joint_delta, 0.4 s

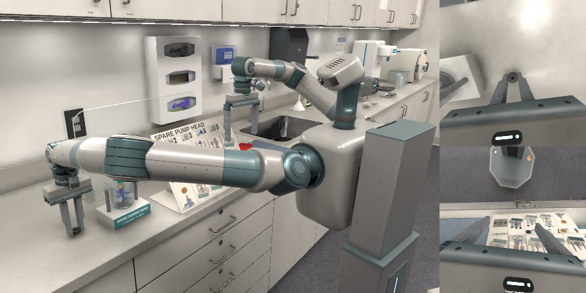R joints 116 6 -79 101 -62 98 -81, 435 79 235, 0 0 -100, 0 100 0, 128. L joints -37 110 20 76 111 -77 3, 517 710 21, 0 0 -100, -17 99 0, 26. Torso joints 637. Base. Camera -454 902 615, 73 -59 -34, -63 -78 0

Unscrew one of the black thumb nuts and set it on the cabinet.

L491498500502499509501494
